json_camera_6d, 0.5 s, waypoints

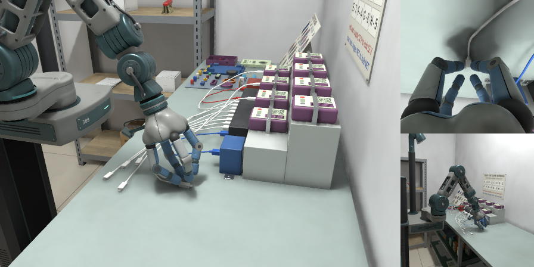R -37 92 817, 38 90 21, 83 -44 34, 25, tips 0 -22 158, 23 0 158, 0 22 158, -22 0 157. Base. Camera 1276, -1 -90 -44
{"arm": {"position": [-0.037, 0.092, 0.817], "rotation": [-0.400, -0.048, 0.915, 0.833, -0.436, 0.341], "gripper": 0.025, "thumb": [0.000, -0.022, 0.158], "index": [0.023, 0.000, 0.158], "middle": [0.000, 0.022, 0.158], "ring": [-0.022, 0.000, 0.157]}, "base": [0.000, 0.000, 0.000]}

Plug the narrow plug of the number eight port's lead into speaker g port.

{"arm": {"position": [-0.038, 0.102, 0.822], "rotation": [-0.401, -0.044, 0.915, 0.834, -0.432, 0.344], "gripper": 0.025, "thumb": [0.000, -0.022, 0.158], "index": [0.023, 0.000, 0.158], "middle": [0.000, 0.022, 0.158], "ring": [-0.022, 0.000, 0.157]}, "base": [0.000, 0.000, 0.000]}
